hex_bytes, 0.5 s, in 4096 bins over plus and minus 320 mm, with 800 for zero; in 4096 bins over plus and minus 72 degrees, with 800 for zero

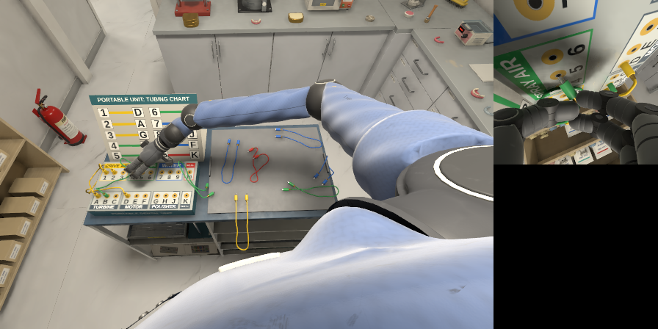R -457 803 467, -78 59 -23, -3 -41 -91, 0, tips 0 -8 159, 15 10 160, -15 2 160. Base. Head -25 58. Camera 901, 0 85 52, 100 0 0

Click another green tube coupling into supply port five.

8247E17F9800800800FFF800800800800800800800800800800800800800800
